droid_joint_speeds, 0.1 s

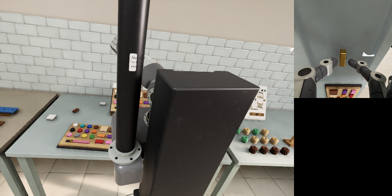R joints -23 74 -56 139 73 86 54, 321 -98 59, 1 32 -95, -98 19 5, 25, tips 0 -25 176, 30 125 157, 0 23 178, -30 124 157. Torso joints 879. Base. Camera -347 206 689, 84 -27 -48, -24 -96 11

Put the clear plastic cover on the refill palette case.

[0.01, 0.03, 0.03, -0.02, 0.04, -0.01, -0.01, 0.90, 0.000, 0.000, 0.000, 0.000, 0.000, 0.000, 0.000, -0.009, 0.000, 0.000, 0.000, 0.000, 0.000, 0.000, 0.000, 0.00]
